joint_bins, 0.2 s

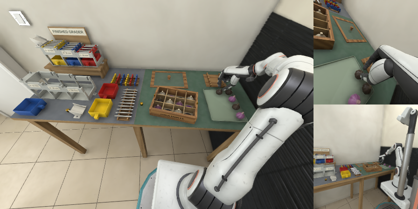R joints 30 29 82 26 72 -110, 690 -187 71, 7 5 -100, 76 64 8, 4, tips 21 48 177, 22 85 178, 9 62 105, -14 57 94, -30 56 85. Torso joints 373. Base. Camera 17 168 614, 63 10 -77, 16 -99 0

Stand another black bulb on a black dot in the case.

128 129 131 131 125 126 1 128 132 128 128 126 128 128 128 128 128 128 128 128 128 128 128 128 128 128
